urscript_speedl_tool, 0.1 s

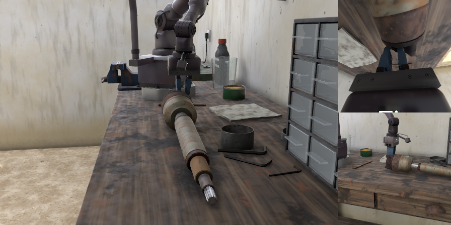R 39 190 1018, -4 100 8, -100 -3 -8, 17. Camera 1169, -1 25 97, 100 2 0

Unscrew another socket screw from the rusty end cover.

speedl(in_tool([0.001, 0.003, 0.002, 0.02, 0.03, -0.01]), a=5)
rq_move(209)
